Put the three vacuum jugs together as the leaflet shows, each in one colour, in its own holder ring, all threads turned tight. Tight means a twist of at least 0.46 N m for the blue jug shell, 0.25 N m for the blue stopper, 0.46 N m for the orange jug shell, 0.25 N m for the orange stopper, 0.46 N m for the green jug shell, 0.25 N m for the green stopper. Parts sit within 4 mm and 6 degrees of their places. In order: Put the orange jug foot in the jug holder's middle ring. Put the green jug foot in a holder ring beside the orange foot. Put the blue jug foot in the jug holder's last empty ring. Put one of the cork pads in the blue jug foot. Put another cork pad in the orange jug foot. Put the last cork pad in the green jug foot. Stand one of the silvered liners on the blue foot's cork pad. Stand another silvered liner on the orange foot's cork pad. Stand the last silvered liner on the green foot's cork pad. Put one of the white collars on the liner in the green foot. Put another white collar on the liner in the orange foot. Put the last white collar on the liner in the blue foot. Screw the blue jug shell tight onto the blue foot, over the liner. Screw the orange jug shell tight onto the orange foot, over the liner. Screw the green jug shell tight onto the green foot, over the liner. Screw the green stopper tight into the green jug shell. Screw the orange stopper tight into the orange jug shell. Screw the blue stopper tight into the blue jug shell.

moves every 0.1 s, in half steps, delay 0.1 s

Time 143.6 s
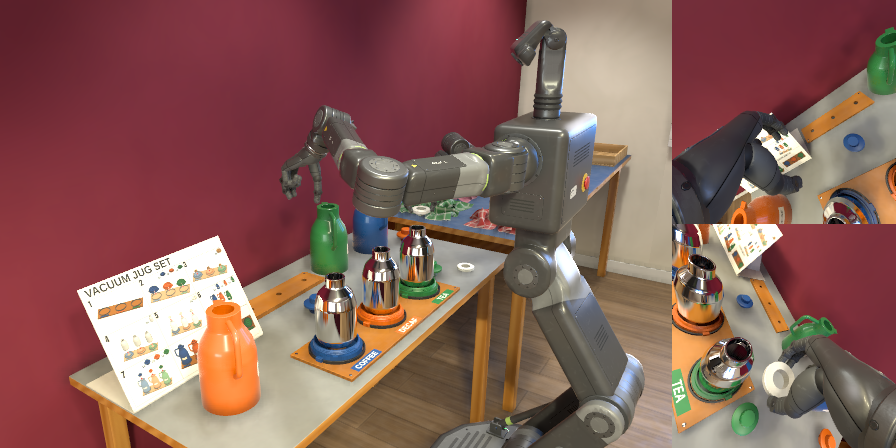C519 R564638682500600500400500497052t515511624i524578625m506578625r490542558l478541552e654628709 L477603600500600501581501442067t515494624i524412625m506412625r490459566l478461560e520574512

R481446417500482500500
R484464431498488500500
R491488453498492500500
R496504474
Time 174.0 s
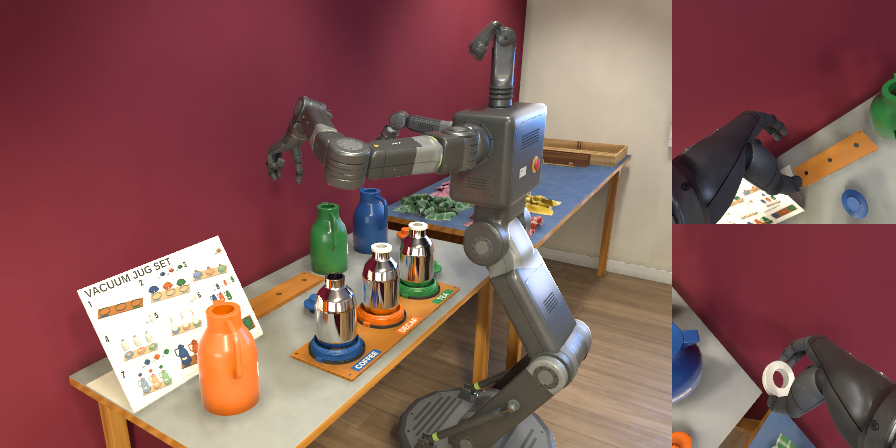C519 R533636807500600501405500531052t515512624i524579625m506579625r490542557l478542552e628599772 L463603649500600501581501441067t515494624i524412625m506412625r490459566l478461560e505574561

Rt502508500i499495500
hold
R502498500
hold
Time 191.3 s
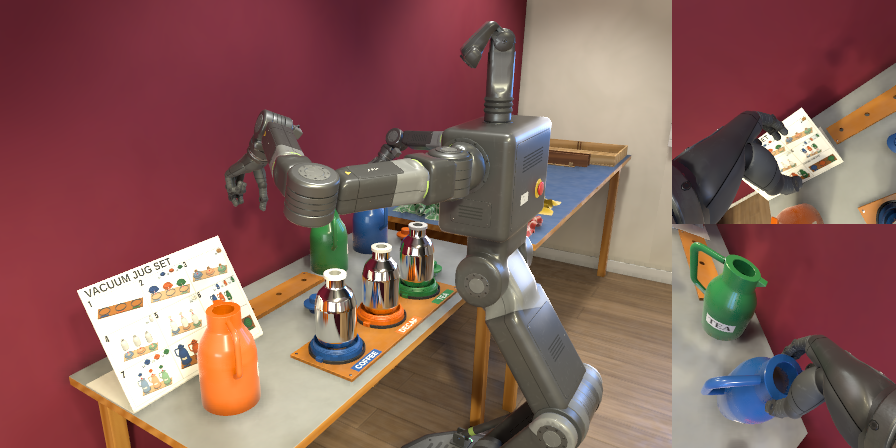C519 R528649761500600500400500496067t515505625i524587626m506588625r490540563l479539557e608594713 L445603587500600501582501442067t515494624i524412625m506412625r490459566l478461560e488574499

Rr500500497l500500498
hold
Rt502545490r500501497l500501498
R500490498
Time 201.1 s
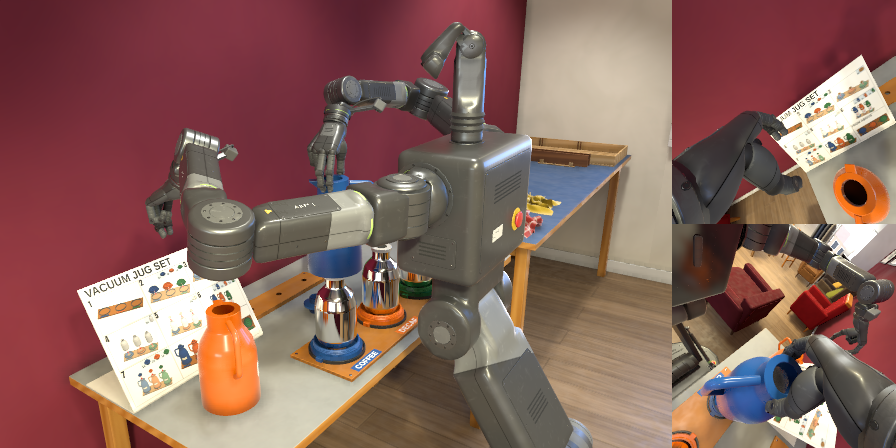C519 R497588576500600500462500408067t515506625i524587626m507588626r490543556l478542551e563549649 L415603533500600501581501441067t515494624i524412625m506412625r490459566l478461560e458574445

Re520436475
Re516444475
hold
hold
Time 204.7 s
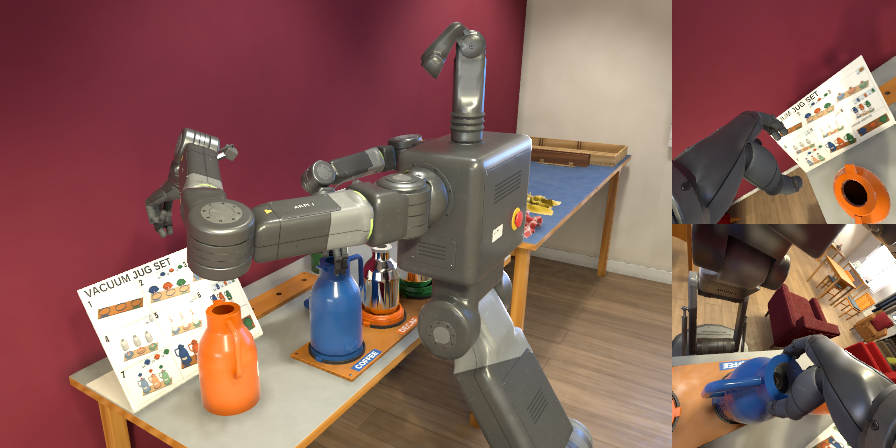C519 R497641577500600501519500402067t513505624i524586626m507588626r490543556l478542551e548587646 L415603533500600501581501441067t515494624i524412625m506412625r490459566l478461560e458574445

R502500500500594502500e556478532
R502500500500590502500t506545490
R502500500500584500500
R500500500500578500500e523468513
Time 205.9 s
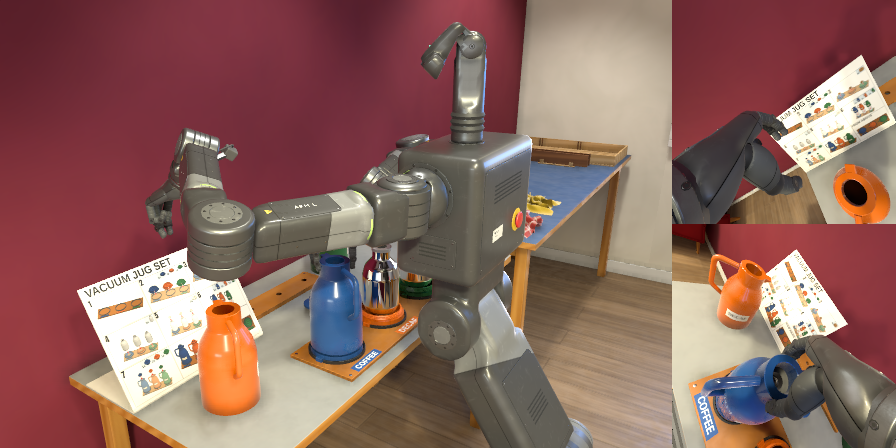C519 R496641576500600499400500509067t516505624i524586625m506588626r490543556l478542551e555588649 L415603533500600501581501441067t515494624i524412625m506412625r490459566l478461560e457574445

R502500500502608498500e402510426
R502500500502606498500e403466424
R502500502502604498500e411434424
R504500502502600498500e426428427
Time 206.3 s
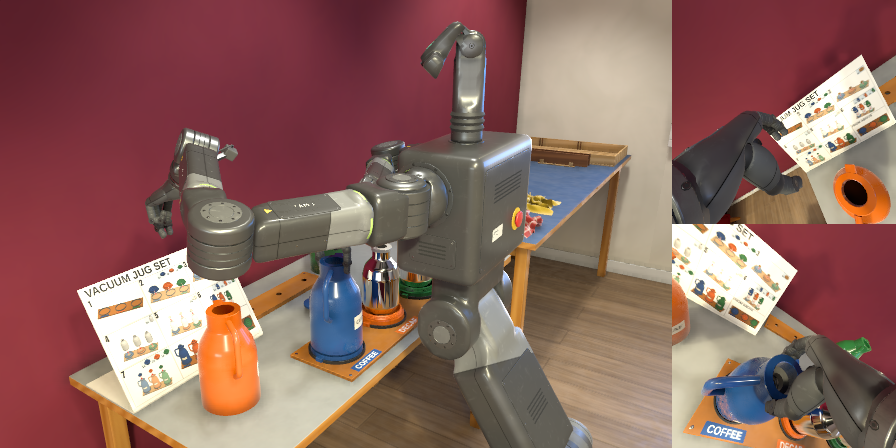C519 R496641576499600499433500574067t516505624i523586625m506587625r490543556l478542551e536590636 L415604533500600501581501441067t515494624i524412625m506412625r490459566l478461560e457574445

R504498502502586498500e447438443
R504498502502566498500e465452456
R504498502500538498500
hold
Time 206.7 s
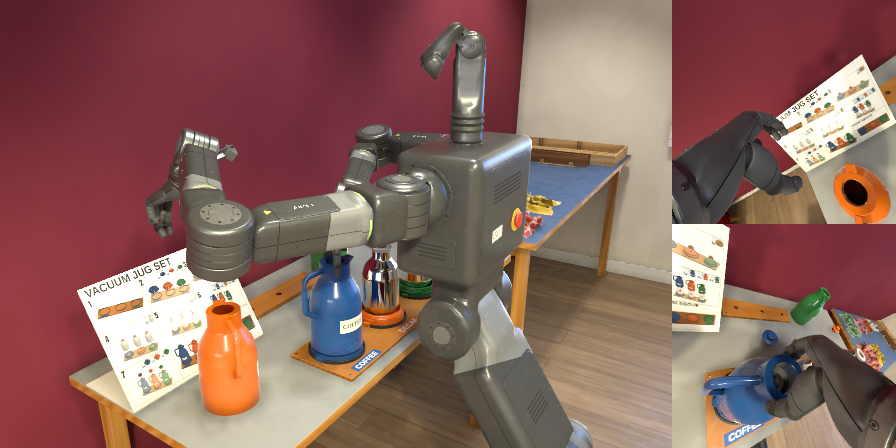C519 R496641576499600500481500598067t516505624i523586625m506587626r490543556l478542551e525577624 L415604532500600501581501441067t515494624i524412625m506412625r490459566l478461560e457574445

hold
hold
Rt503545490m500478496
R504498500t501524498i499488500m500488499e498492498
R506498500t500499500i500499500m500499500e496482494
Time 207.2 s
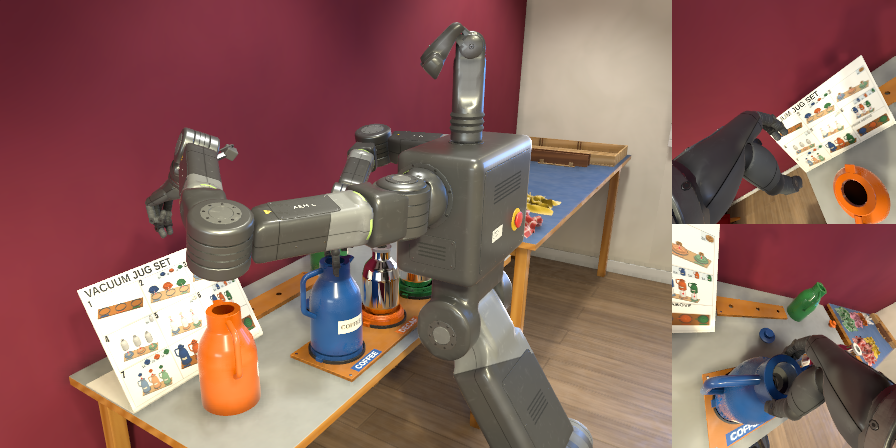C519 R496641576500600500484500599067t517505624i523586625m506587626r490543556l478542551e525577623 L415603533500600501581501441067t515494624i524412625m506412625r490459566l478461560e457574445

R508496500i500501500m500501500e498484498
Rt500499500i500501500m500501500e498494496
R504494500500490500500t500499500i499502500m500502500
R504488500500474500500t500498500i499502500m500502500
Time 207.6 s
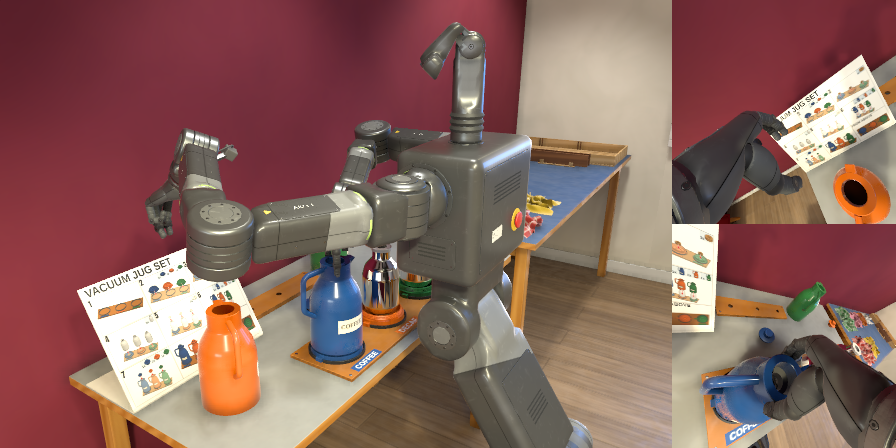C519 R497641576500600500484500599072t517502624i524588626m506589626r490543556l478542551e524574623 L415604533500600501581501441067t515494624i524412625m506412625r490459566l478461560e457574445

R504482500500454500500t499492500i500508500m500508500r500498504l501498502
R502474500500436502500t499490500i500514500m500513500l500499503
R502470502500424502500t499493500i500511500m500510500r500498507l501498506e536450536
R502468502500418500500t499498500i500503500m500503499
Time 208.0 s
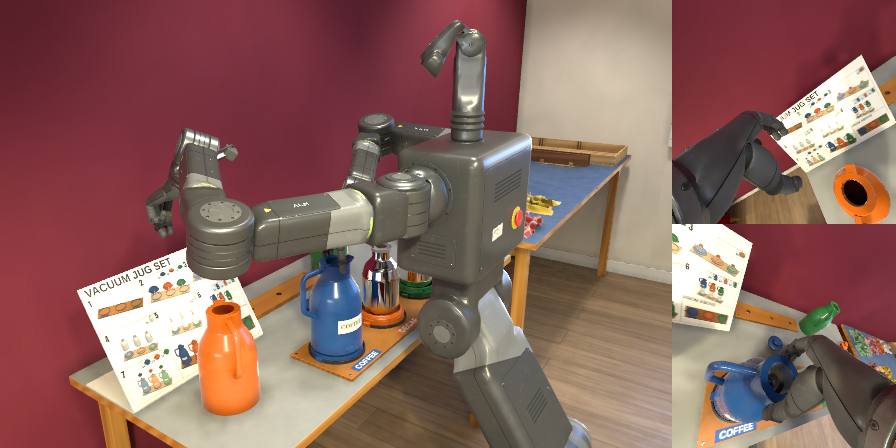C519 R497638576500600500456500590088t516494624i524598626m506597626r490541559l478540553e527569627 L415604533500600501581501441067t515494624i524412625m506412625r490459566l478461560e457573445

R504472500500414500500t499501500l500500503
R504476500498406500500r500500502l500500502
R504486500498398500500i501503499r500500502l500500502e590478572
R502492502500392500500e592482562
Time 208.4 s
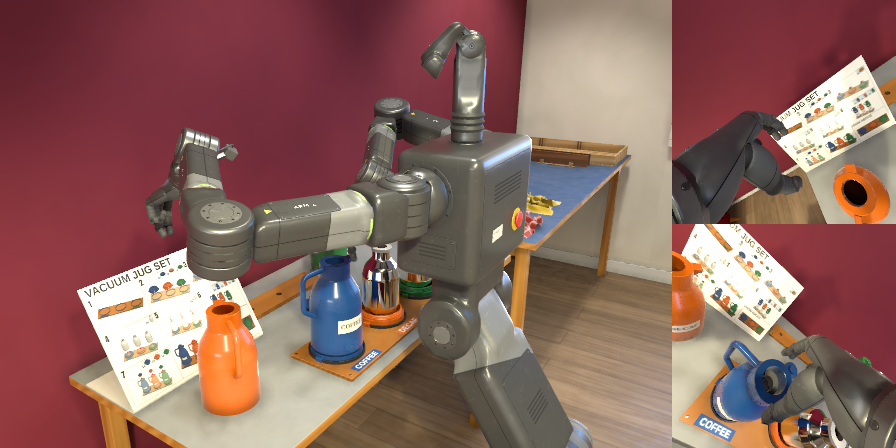C519 R497633576500600500412500547091t515493624i523597627m506600625r490541563l478540558e539561638 L415603533500600501581501441067t515494624i524412625m506412625r490459566l478461560e457574445

R502498502500394500500r500500502e585486549
R502498502498400500500
R502498500498408500500e549468517
R502498500498424502500
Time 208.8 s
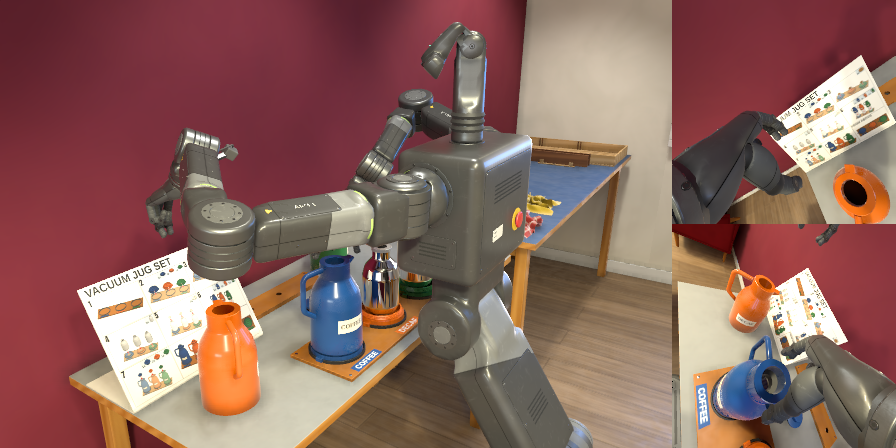C519 R497632577501600501403501474091t515493624i524597627m506600625r490541566l478539559e556557649 L415603533500600501581501441067t515494624i524412625m506412625r490459566l478461560e457574445

R500498502498438502500
R500498502498446500500e502484496
R500498502498446500500e501528510
R502500500498440500500e502580524
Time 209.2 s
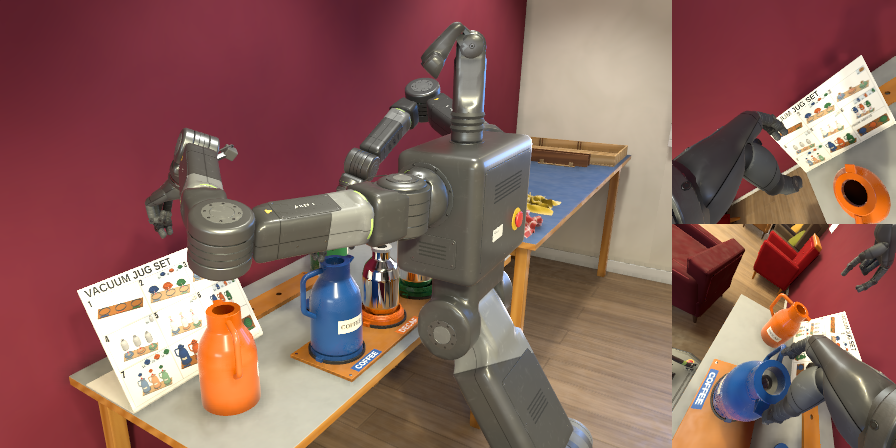C519 R497632576500600501426500432091t515493624i524597627m506600625r490541566l478539559e560551648 L415603532500600501581501441067t515494624i524412625m506412625r490459566l478461560e458574445

R504500500500434500500e495610522
R504498500500430500500e483610509
R502506500498426500500e474598496
R502518500498426500500
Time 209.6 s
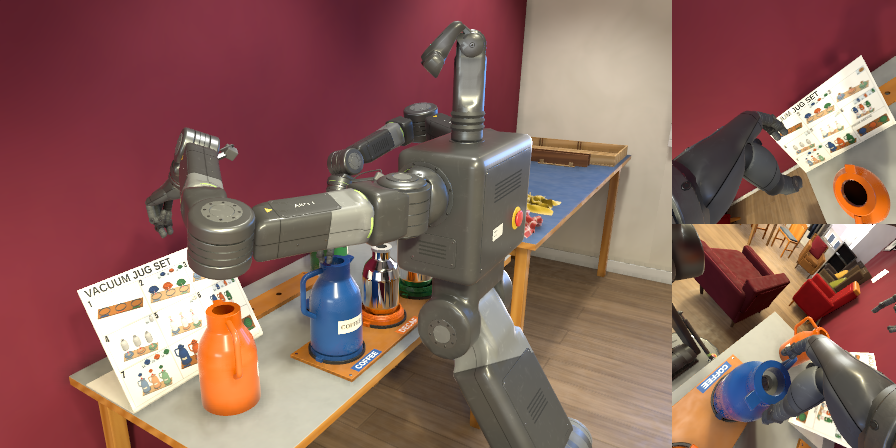C519 R497632577500600500463500407091t515493624i524597627m506600625r490541566l478539559e559570652 L415603533500600501581501441067t515494624i524412625m506412625r490459566l478461560e458573445

R502526500500436502500
R504534500500450502500
R504534500500462500500
R504526500502472500500
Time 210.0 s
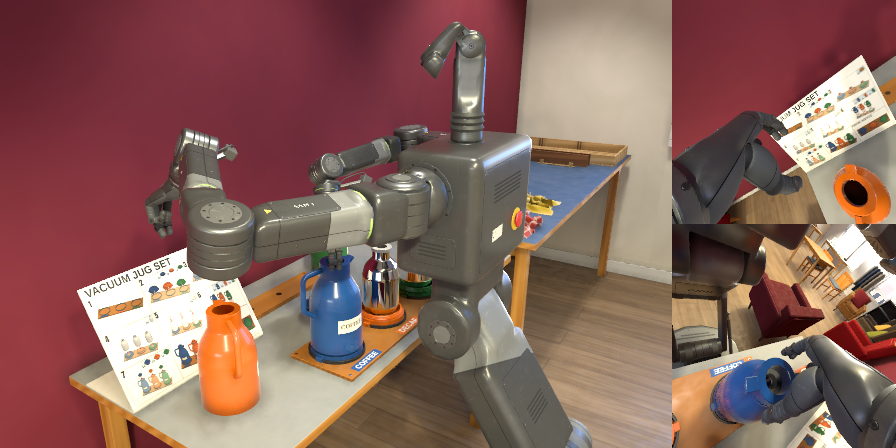C519 R497637576500600499508499400091t515493624i524597627m506600625r490541566l478539559e552582648 L415604533500600501581501441067t515494624i524412625m506412625r490459566l478461560e458574445

R502514500502484500500
R504506500500494500500
hold
hold
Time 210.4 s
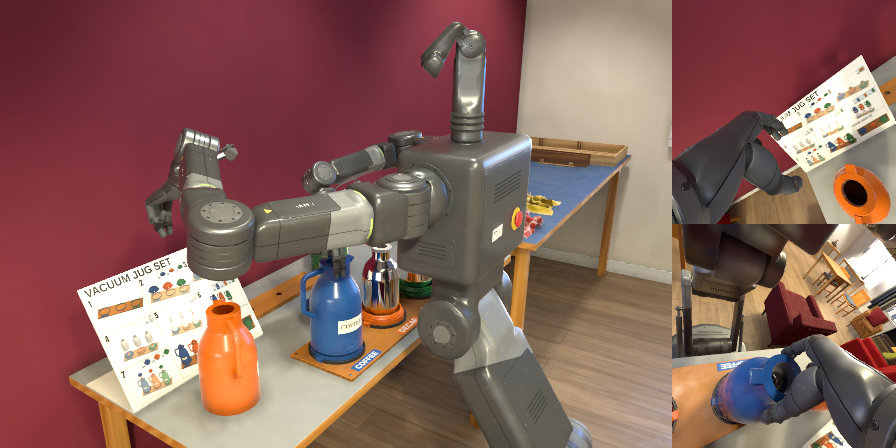C519 R497641576500600500522500402091t515493624i524597627m506600625r490541566l478539559e549585646 L415603533500600501581501441067t515494624i524412625m506412625r490459566l478461560e458574445

hold
Rt500504500i500503498m500496500
Rt500505500i500502498m500494500
Rt500505500
R502498500t500505500i500503498m500495500
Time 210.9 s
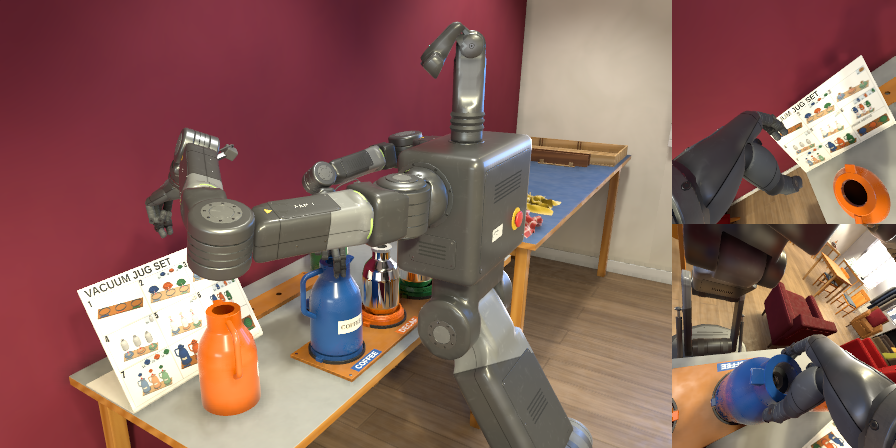C519 R497641576500600500521499402085t515496624i524596627m506597625r490541566l478539559e549585646 L415603533500600501581501441067t515494624i524412625m506412625r490459566l478461560e458574445

Rt500505500m500495500
Rt500505500m500495500
Rt500505500i500508498m500495500
Rt500499500m500495500
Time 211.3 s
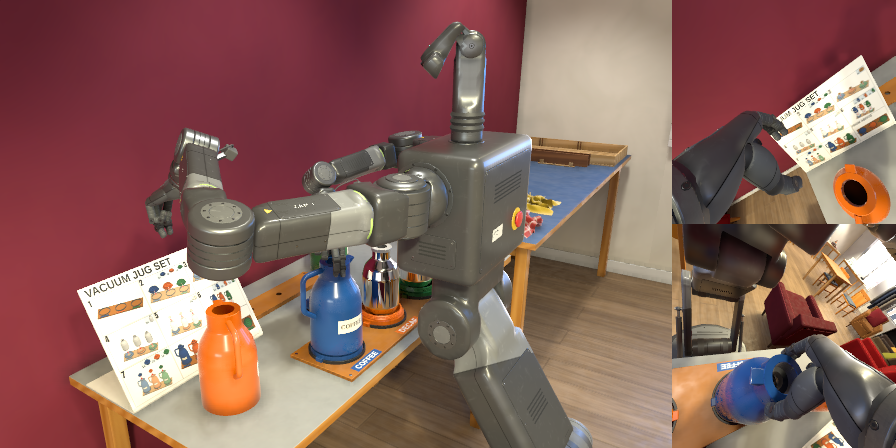C519 R497641576500600500521500402076t515502624i523596627m506590625r490541566l478539559e549585646 L415603533500600501581501441067t515494624i524412625m506412625r490459566l478461560e458574445

Rt500503500i500506498m500499500
Rt501521500i500493502m500491499r500500498l501500499
Rt502539495i499482503m500483497r500500497l501500497
Rt503546491i499478504m500478496
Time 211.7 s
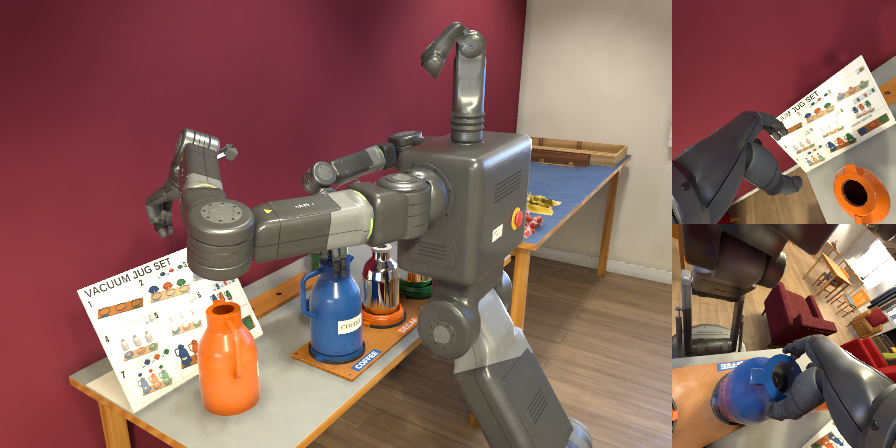C519 R497641576500600500521500402076t515504624i523601626m506589625r490541566l479539559e549585646 L415604533500600501581501441067t515494624i524412625m506412625r490459566l478461560e458574445

R504498500500506500500m500475495r500500497
R504500498500528500500t503544489i499486500m500473494r500500497l500500498
R504502498500554500500t504544489i499484500l500500498e539488524
R504502500500580500500r500500497l500501498
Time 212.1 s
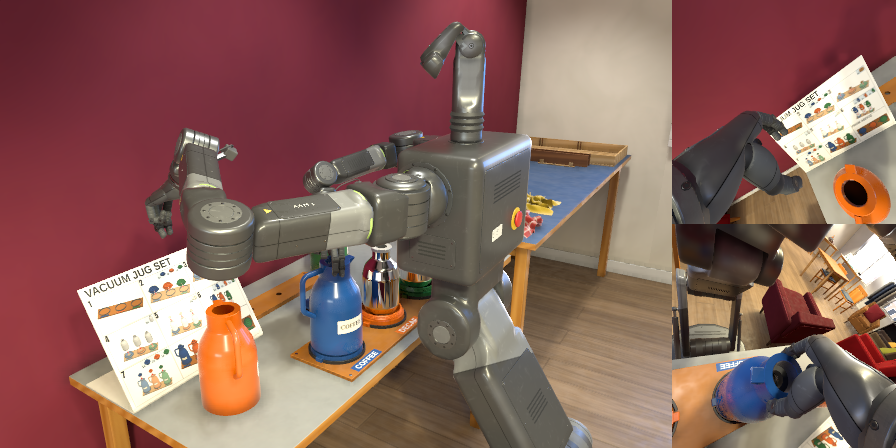C519 R497641577500600500514500401069t514507625i524592628m507589625r490540562l479540556e550584647 L415604533500600501581501441067t515494624i524412625m506412625r490459566l478461560e458574445

R504502500500594500500i499489501l500501498e548456527
R504502498500588502500t505544489r499500497l500501498
R502500498500576502500e523448511
R502502498500568500500i498488501r500501498l500501498e510454505
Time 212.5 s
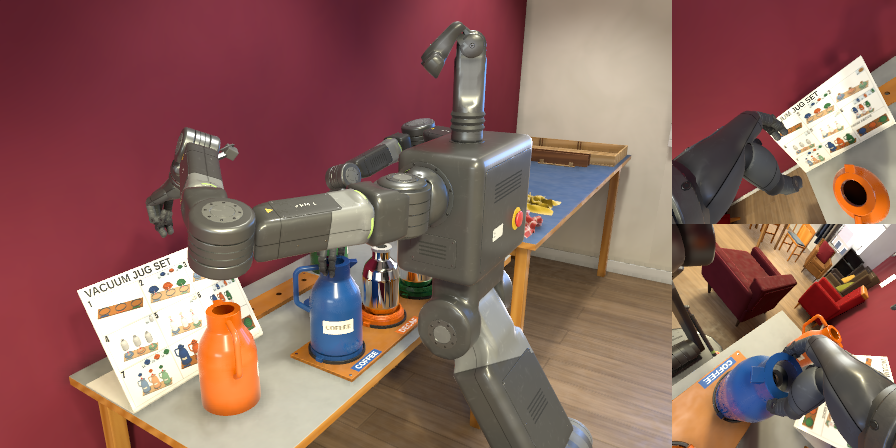C519 R497641577500600501457500410068t514508625i524591628m507590625r490540559l479541553e559577652 L415603533500600501581501441067t515494624i524412625m506412625r490459566l478461560e458574445

R502502498500566500500
R504502498500568500500
R502500500500570500500m499473495r500501499
R502502500500578500500
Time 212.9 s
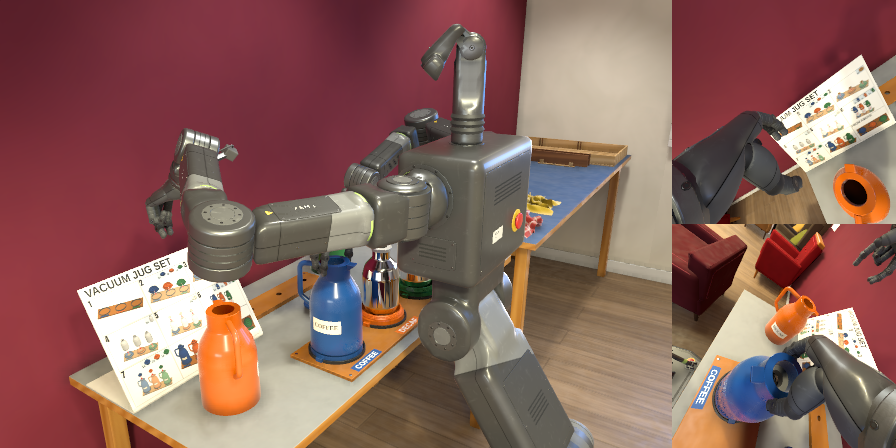C519 R497641577500600500420500440068t515508624i523591628m506590625r490541557l478542551e561572653 L415603533500600501581501441067t515494624i524412625m506412625r490459566l478461560e457574445

R502502500500592500500
R500500500500606500500r499501499
R500500500502610500500e413544446
R500500502502612500500e404536432
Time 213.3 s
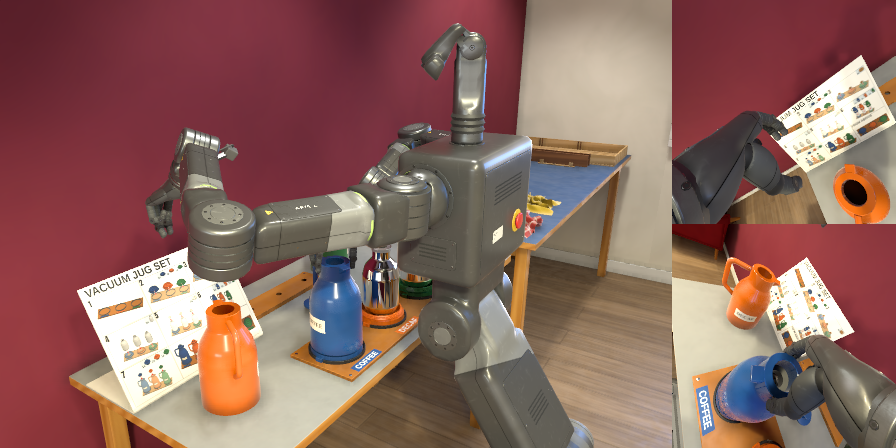C519 R497641576500600499400500498068t515508624i523591628m506590625r490542556l478542551e554582650 L415603533500600501581501441067t515494624i524412625m506412625r490459566l478461560e457574445

R500500502502612500500e403520422
R502500502502614498500e401480414
R502500502502612498500e411446414
R502500504502602498500e431434424
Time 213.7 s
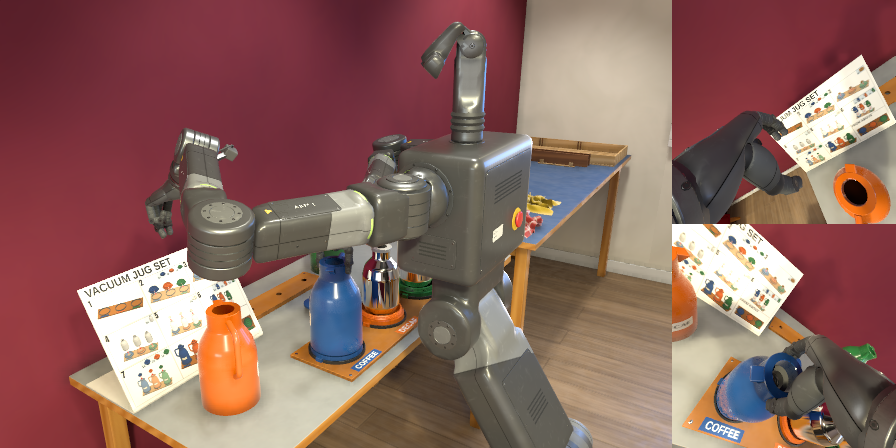C519 R497642576500600498428501570068t516508624i523591628m506590625r490543556l478542551e535585635 L415604532500600501581501441067t515494624i524412625m506412625r490459566l478461560e457574445

R502500504502584498500e450436435
R504498504502558498500e471452458
R504498504500530498500
R504498504500510500500
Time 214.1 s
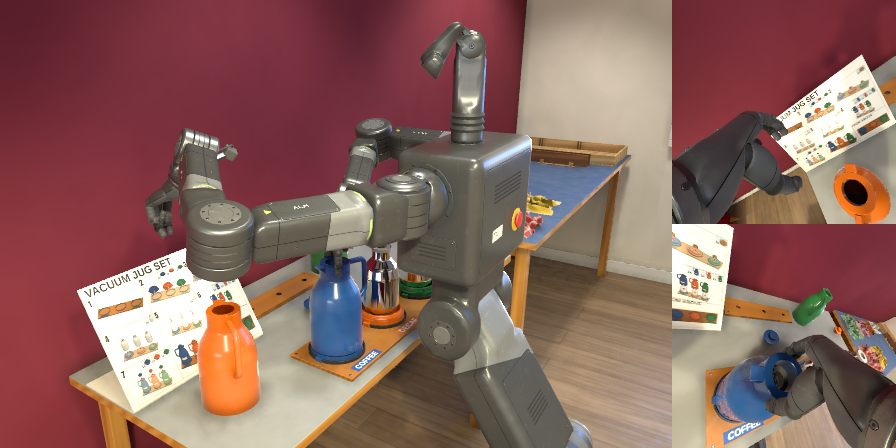C519 R497642576499600500479500598068t516508624i523591628m506590625r490543556l478542551e524572623 L415603532500600501581501441067t515494624i524412625m506412625r490459566l478461560e457574445

hold
hold
Rt501536494i499490501m500478497e497486492
R502496500t500514499i500496500m500491499
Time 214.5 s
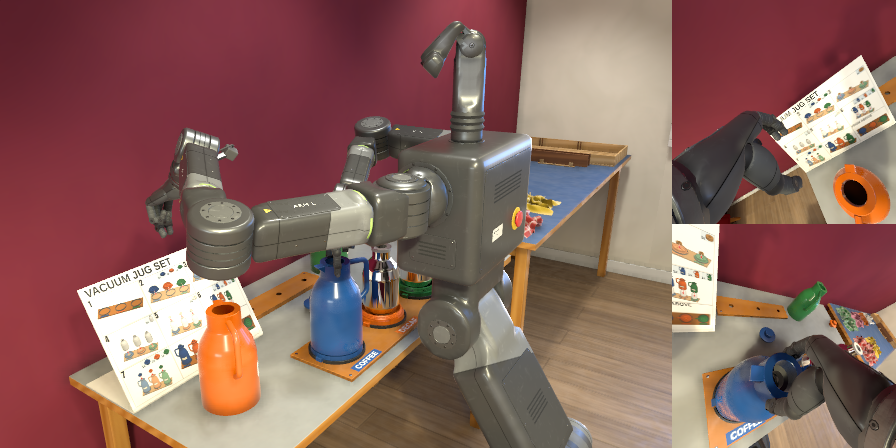C519 R497642576499600499483501599068t516508624i523591628m506589625r490543556l478542551e524572622 L415603533500600501581501441067t515494624i524412625m506412625r490459566l478461560e457573445

Rt500499500i500501500m500501500e495478488
R504494502500498500500t500499500e497472488
R504490502500484500500t500499500i500502500m500502500
R504484500500464500500t500499500i500502500m500502500
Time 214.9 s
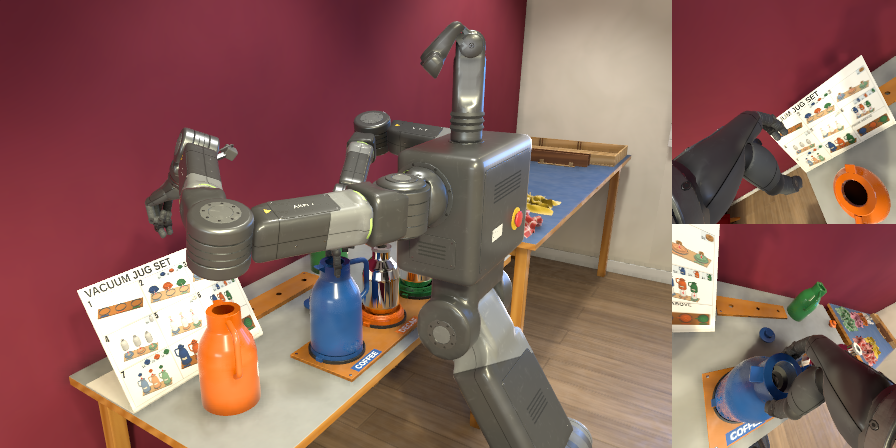C519 R497641576500600500483500599072t516504624i523592628m506591625r490543556l478542551e524567621 L415603533500600501581501441067t515494624i524412625m506412625r490459566l478461560e457574445

R502476500500444500500t500497499i500504499m500505500r500500501l500500501
R502472500500428500500t500488499i500508498m500510500r500500503
R504470502500422500500t499488500i500509498m500509500r500499503l501498505e543472549
R504470502500418500500t499492500i500508498m500505500r500498507l500499503e553472553
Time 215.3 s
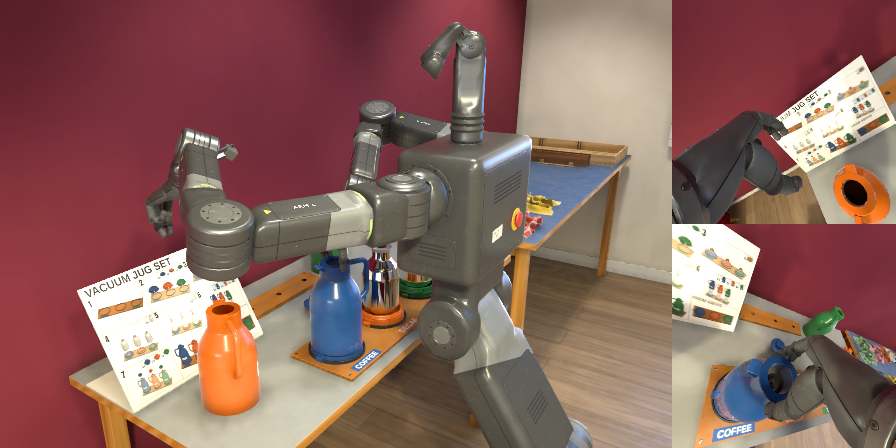C519 R497638576500600500449500586082t516500624i523597627m506596625r490542557l478542552e528561625 L415603533500600501581501441067t515494624i524412625m506412625r490459566l478461560e457574445

R504474500500412500500t499499500m501500500l501497504e564472560
R502482500500404500500t500502500i500502499r500500504l501498503e576476565
R502490500498396500500m500499500r500500502l501499503e588486568
R504494500498392502500i500502499r500500502e592490562
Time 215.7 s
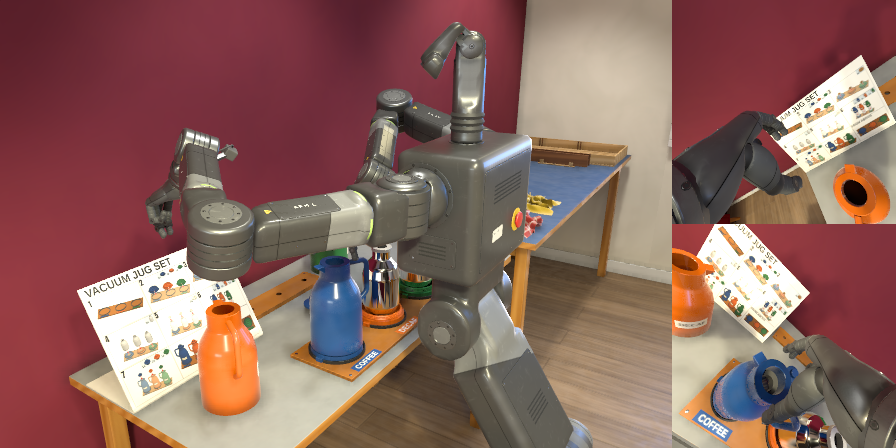C519 R497633576501600500408500540094t515493624i523604625m507601625r490540564l479538557e541556638 L415604533500600501581501441067t515494624i524412625m506412625r490459566l478461560e457574445

R504498502498398502500i501503499
R504500502498404500500i501502499l500500501
R500498500498418500500i500501500e534458504
R500496500498438502500i500499500
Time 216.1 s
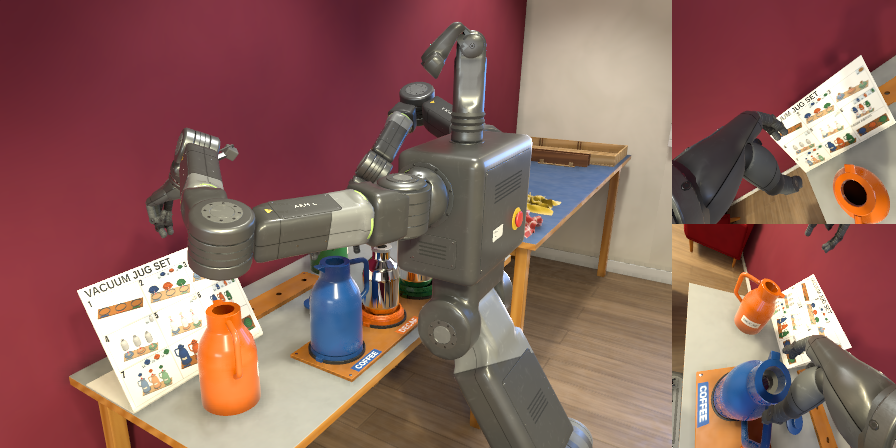C519 R497633576501600501406501467093t515493624i524602626m506600625r490540566l479539559e557552647 L415603533500600501581501441067t515494624i524412625m506412625r490459566l478461560e458574445

R500496500498454500500
R500498502500458500500i500499500
R500498502500458502500e498498498
R502498502500454502500e506560528
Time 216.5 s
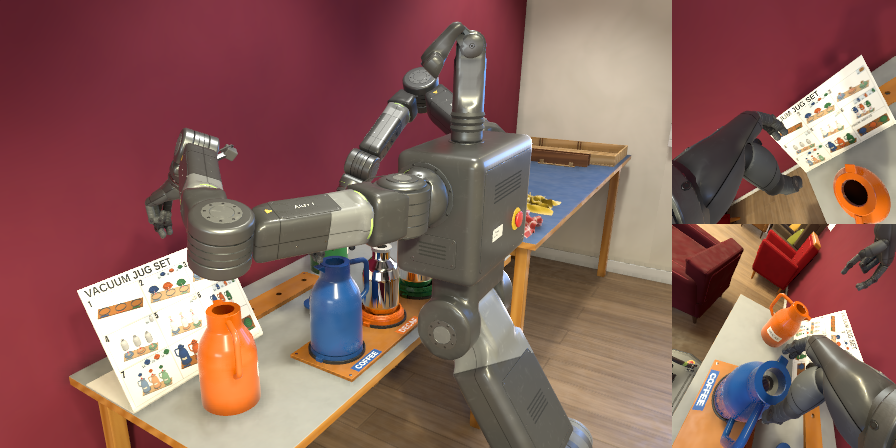C519 R497632576500600500425500434092t515493624i524601626m506600625r490540566l478539559e557543644 L415604532500600501581501441067t515494624i524412625m506412625r490459566l478461560e458574445

R504500502500444500500e511608547
R504500502498436500500e500626536
R504502500498432500500e489622519
R502510500500432500500e476598500
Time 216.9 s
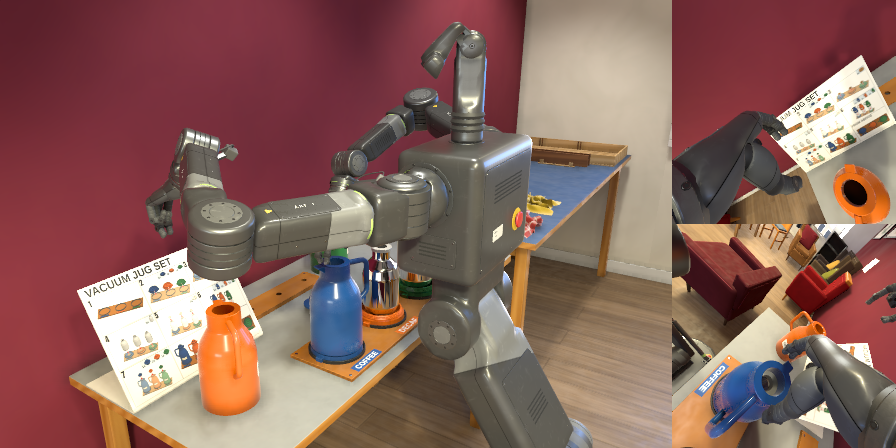C519 R497632576500600500455500411092t515493624i524601626m506600625r490540566l478539559e559561651 L415603533500600501581501441067t515494624i524412625m506412625r490459566l478461560e457574445

R502522498500430500500
R502528498500438500500
R504534500500450500500
R504530500500464502500
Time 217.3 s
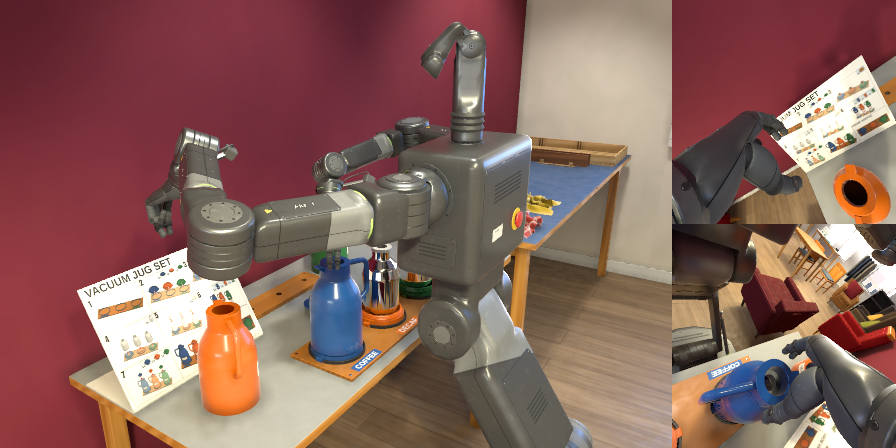C519 R497636576500600499501499400092t515493624i524601626m506600625r490540566l478539559e552577649 L415603533500600501581501441067t515494624i524412625m506412625r490459566l478461560e458574445

R504522500500472502500
R504512500500484500500
hold
hold
